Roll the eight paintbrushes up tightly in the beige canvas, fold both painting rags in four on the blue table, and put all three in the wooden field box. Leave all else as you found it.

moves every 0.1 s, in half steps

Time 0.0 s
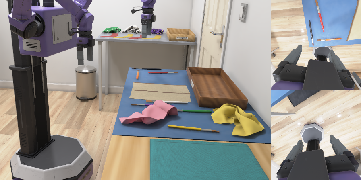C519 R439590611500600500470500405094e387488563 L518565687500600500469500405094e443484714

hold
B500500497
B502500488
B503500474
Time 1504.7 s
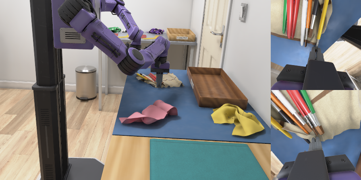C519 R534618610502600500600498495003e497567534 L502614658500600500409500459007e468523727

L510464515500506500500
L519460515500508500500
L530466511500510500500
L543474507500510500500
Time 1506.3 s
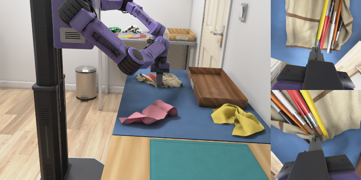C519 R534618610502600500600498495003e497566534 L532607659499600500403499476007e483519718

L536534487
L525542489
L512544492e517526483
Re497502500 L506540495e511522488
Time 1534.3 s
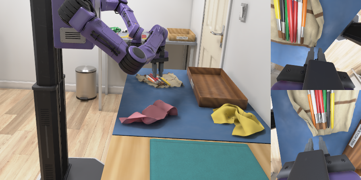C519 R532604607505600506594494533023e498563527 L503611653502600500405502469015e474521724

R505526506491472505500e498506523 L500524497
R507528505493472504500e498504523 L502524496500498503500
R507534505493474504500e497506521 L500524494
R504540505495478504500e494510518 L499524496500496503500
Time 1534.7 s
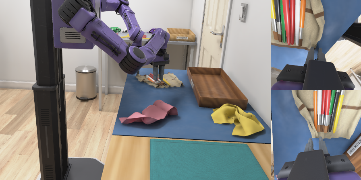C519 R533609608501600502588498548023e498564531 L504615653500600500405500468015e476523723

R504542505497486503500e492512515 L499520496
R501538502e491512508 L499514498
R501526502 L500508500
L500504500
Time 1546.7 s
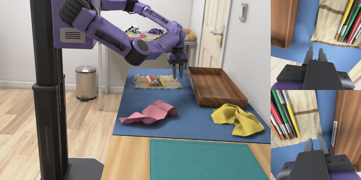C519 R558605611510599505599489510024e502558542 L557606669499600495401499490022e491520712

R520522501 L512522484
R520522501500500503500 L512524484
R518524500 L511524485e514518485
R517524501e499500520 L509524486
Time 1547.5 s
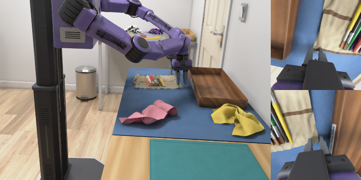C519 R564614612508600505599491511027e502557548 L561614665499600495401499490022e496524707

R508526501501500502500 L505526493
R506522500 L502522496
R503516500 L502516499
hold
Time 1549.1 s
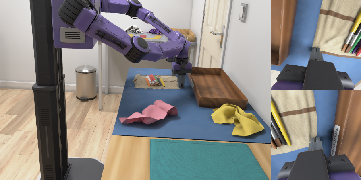C519 R564618612508600505599492511006e502557548 L560618664500600495400499490002e497526705

R500504500500500500497 L500502500
L500502500500500500500
hold
L500502500500500500505
L501502502
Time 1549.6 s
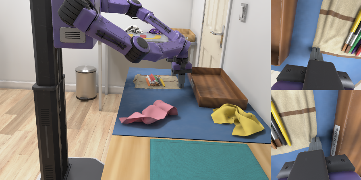C519 R564618612508600505599492511002e502557548 L560618663499600494400499490002e496526706

R499504498500500500505
hold
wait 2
R502502499 L500500500
R502498499 L500498500
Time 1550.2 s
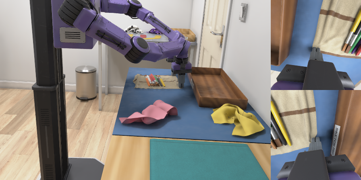C519 R564618612508600505599492511003e502557548 L560618664499600494400499490002e496526706

R500494500501500502500 L500492500
R499488498e500504497 L498488501
R497480500501500502500e499504496 L497480500498498501500
R494476500501500502500 L494476500497498500500
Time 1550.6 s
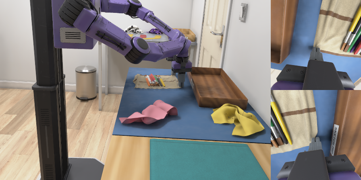C519 R564617612507600506599492511003e502558548 L560617664499600494401498490002e496525706

R493470501504500502500 L493470498
R492468499 L492468499497498500500
R490468498504500502500 L490468498496498501500
R489470499 L489468499496498501500
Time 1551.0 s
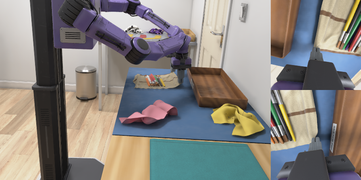C519 R562611612507599508599493511003e503558545 L559611663499600492401498489002e494523709

R487470498504500502500 L487468498496500501500
R486472499504500502500e498506486 L484470500496500501500
R483472499505500503500e497508484 L482470497494500500500
R479474497e495508486 L479470497
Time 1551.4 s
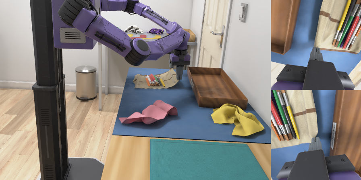C519 R560606612505599511599493511003e502558542 L556606663499599489401498489002e491520712

R479474497504498502500 L477472498496500501500
R477476498504498502500 L476472497496500501500
R476478497504500502500 L476476497496500501500e480500520
R476480497504500502500 L476476497496500501500e479500521
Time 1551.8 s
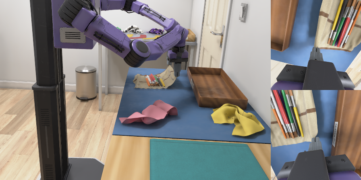C519 R556602611505599513599494511003e502559539 L552601663499599487401498489002e488519715

R476480497503500503500 L475478498
R476480497503500503500 L472480498497500500500
R473482497503500503500e498508486 L470482497497500500500
R472482498503500503500e497510484 L470482497
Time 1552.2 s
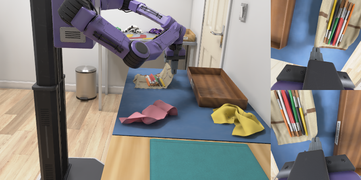C519 R552599611504599515599495511003e501559536 L547598662499599485401498489002e484518718

R470484497503500503500e497510484 L469482495496500501500
R470482497503500503500e497506484 L470482497
R470484497504500505500 L468484496
R470484497 L468484496498500501500
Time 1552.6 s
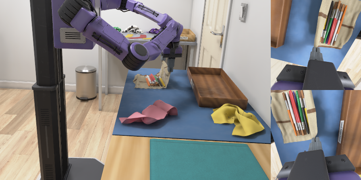C519 R547596610502599517599496511003e501561533 L543595662499599483401497489002e480518721

R470486497503500503500 L468484496498500501500
R470486497 L469484498496500501500
R470486497503500500500 L468486496
R470486497503498500500e491506484 L469486498496500501500
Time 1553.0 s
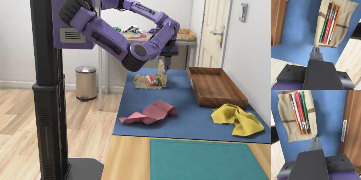C519 R543594609502598518599497510003e501561529 L538593661499598481401497489002e476517723

R472488498504498502500e491508487 L470486497
R475488498e492506488 L473488497497500500500
R479490497503500500500 L479490497
R483492499 L483492499497500500500
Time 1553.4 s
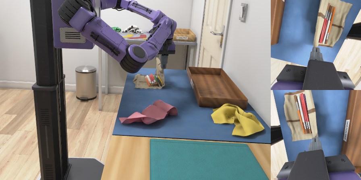C519 R538592609501598520599497511003e499562527 L533590661499598480401497489002e472517725

R487496498 L487494498
R492498499 L492498499498500501500
hold
hold
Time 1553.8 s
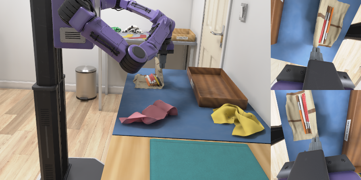C519 R536591609501598521599496511003e499562526 L531590660499598479401496489002e471517726

hold
hold
R499498498 L499498498
L497496500
R496496498 L496496498
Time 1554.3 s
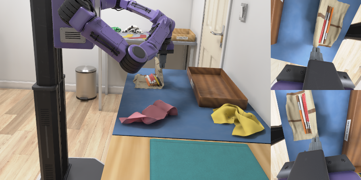C519 R536591609501598521599496511003e499562526 L531590660498598479401496489002e471517726

R494494500 L494496500
R493492501 L493496498
R492492499 L492494499
R493492498 L492494499
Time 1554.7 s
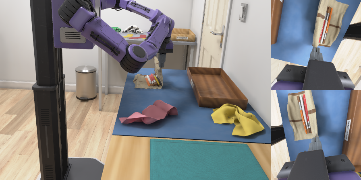C519 R535590609501598521599496511003e499561526 L530589660499598479401496489002e470517726

R493492498 L493494501
R493492498 L493494498
R492492499 L493494498
R492492499 L493494498
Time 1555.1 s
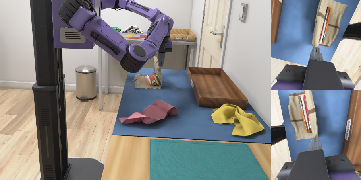C519 R534589609501598521599496511003e500561525 L529588660499598479401496489002e469517727

R494492500 L493494501
R494494500 L494496500
R496494498
Re497506503
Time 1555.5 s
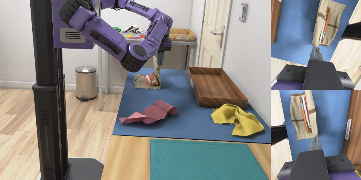C519 R533587609501598520599496511003e500560524 L528587660499598479401496489002e468516727

hold
L499498498
hold
hold
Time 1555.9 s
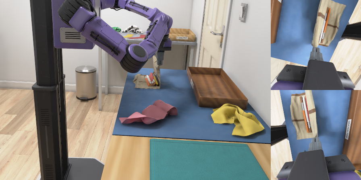C519 R533587608501598521599496511003e500561525 L528587660498598479401496489002e468516727

hold
R498500501 L498500501
R497498500 L497500500
R494498500 L494498500
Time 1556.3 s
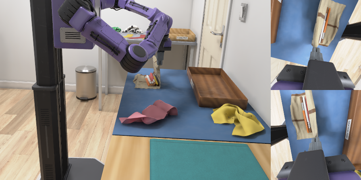C519 R533587608501598521599496511003e500561525 L528587660498598479401496489002e468517727

R493496498 L492496499
R492496499 L492496499
R490494498 L492496499
R490494498 L492496499
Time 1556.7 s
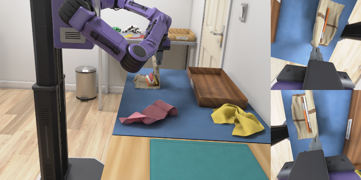C519 R532587608501598521599496511003e500561524 L526587660499598479401496489002e467517727

R490494498 L490494498
R492494499 L490494498
R490494501 L490496498
R490494501 L492496499
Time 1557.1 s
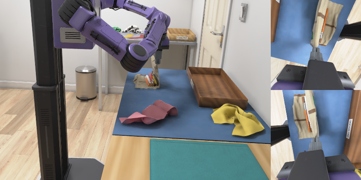C519 R530586608501598520599496511003e500560523 L525586660499598479401496489002e466516728

R490496498 L492496499
R493496498 L492496499
R494496500
R497498500
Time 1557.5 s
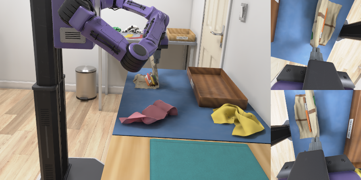C519 R529585608501598521599496511003e500560523 L523585659499598479401496489002e465517728

hold
hold
hold
hold
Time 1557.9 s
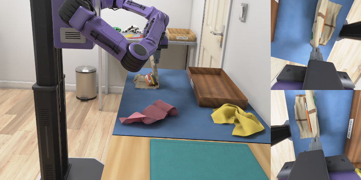C519 R529585608501598521599496511003e500560523 L523585659498598479401496489002e465517728

R502500499
R504500499 L503500500
R511502501 L511502501
R515504502 L517504501502500499500
R523506502498500501500e502502514 L524506503503500500500
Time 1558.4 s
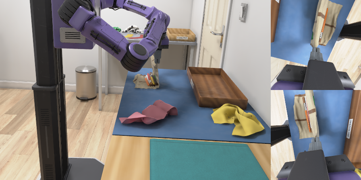C519 R530585608501598520599497511003e500559523 L525586660499598479401496489002e466516728

R527508503497500500500 L530506503
R532510504 L532508504503500500500
R535512504497500500500 L535510504
R535514504497500500500 L537512503504500499500
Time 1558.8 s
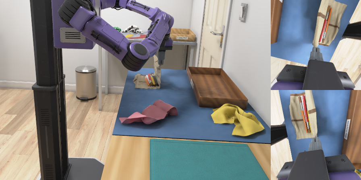C519 R535587609501598519599497511003e501559526 L530587660498598481401496489002e470516726

R535514504e503502521 L537512503
R534516502497500500500e501504520 L537512503504500499500
R534516502496500498500e501502520 L535514504
R534516502e503498521 L536514505504500499500
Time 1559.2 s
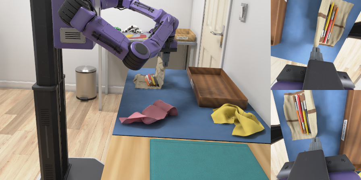C519 R540589609500598518599498511003e502559529 L535589661498598482401496489002e475515724

R534516502496500498500e503498521 L535516504
R534518502 L535518504504500499500
R534520502496500498500 L534520502
R532522504 L534520502504500499500
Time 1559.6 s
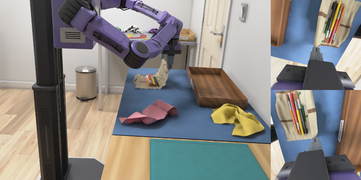C519 R547593610501599515599497511003e502559533 L542592662498599485401497489002e480516721

R532522504496500498500 L532522504
R531522502 L532522504504500499500
R530522503497502497500 L530524503504500499500
R528524502496502495500e500502521 L530524503
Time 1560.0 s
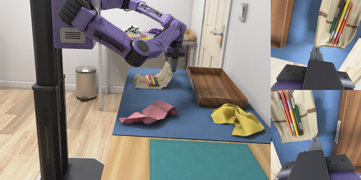C519 R552596611502599513599497511003e503558536 L548596662498599487401497489002e485516717

R525524502e498504523 L527526503504500499500
R525526502495500497500 L527526503
R525526502 L525528502504500499500e521516484
R524528503495500497500 L525528502504498499500
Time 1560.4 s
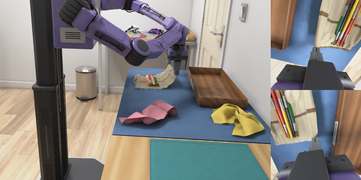C519 R557601611503599510599496511003e503558540 L552601663498599489401497489002e488518714

R523528502 L524530503504500499500
R523528502497500497500 L523530502504500499500
R520526501497500497500 L520528501
R517524501497500497500 L515526502504500499500
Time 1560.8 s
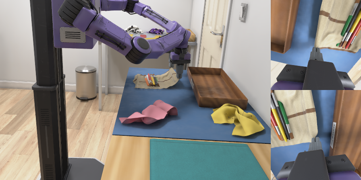C519 R560606611505600508599495511003e503557544 L556606663498600491401498489002e492520711

R511520501497500497500 L513522502
R508514501 L508514501
Re498506507 L506510500
R503504500
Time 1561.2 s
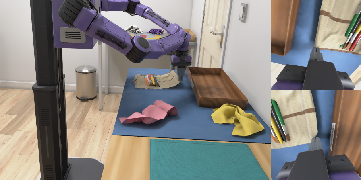C519 R562608612506600507599493511003e503556545 L558609663499600493401498489002e494522709

hold
R500500500
hold
hold
R500502500 L500502500
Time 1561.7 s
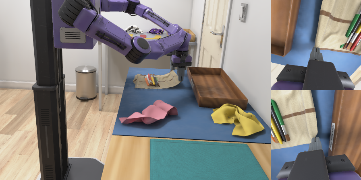C519 R562609612506600507599493511003e503557545 L558609663499600493401498489002e494522709

R500504500 L500504500
R503510500 L502510499
R504514499499500498500 L503514500502500499500
R504516499 L506518500
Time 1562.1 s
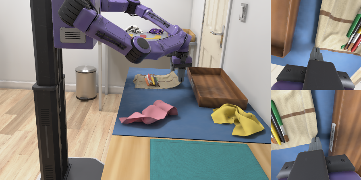C519 R563610612506600507599493511003e503557546 L559611663499600493401498489002e494523709

R506516500 L507518502
R504516502499500498500 L508516501502500499500
R506516500 L508516501503500500500
R504516499499500498500 L508514501
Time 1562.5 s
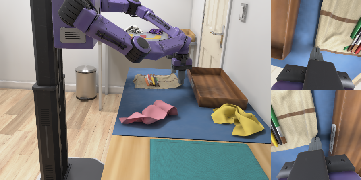C519 R564613612507600506599493511003e503557547 L560614664499600494401499489002e495524707

R504514499499500498500 L510514502
R504514499 L511512501
R504512502499500498500 L513510502
R506510500 L514510501
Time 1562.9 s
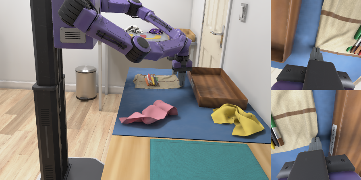C519 R564616612507600505599492511003e503557548 L562616664499600494401498489002e497525705

R506510500499500498500 L514508501
R503508500500500497500 L516508500
R503508500 L515508502
R502506499 L513506502
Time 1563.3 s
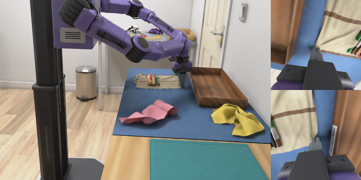C519 R565617612509599505599491511003e503557548 L564617664499600494401498489002e498526703

R502504499499500498500 L510504502
L506500500502500499500
hold
R500500500
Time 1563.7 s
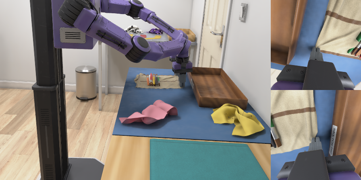C519 R565617612509599505599490511003e502557549 L565618664499600494401499489002e499526703

hold
hold
R500500500500500500510 L500500500500500500510
R500500500500500500507 L500500500500500500507
hold
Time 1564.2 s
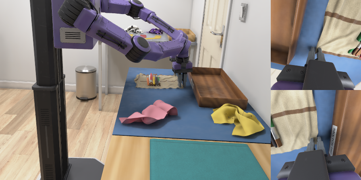C519 R565617612509599505599490511011e502557549 L565618664499600495401499489009e499526703

R500500500500500500497
L500500500
R500500500500500500504
R500500500500500500511 L500500500500500500508
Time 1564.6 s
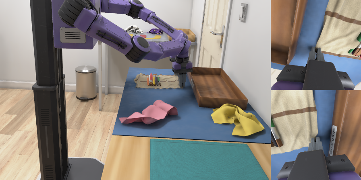C519 R565618612509599505599490511007e503557549 L565618664499600495401499489008e499526703

hold
hold
hold
hold
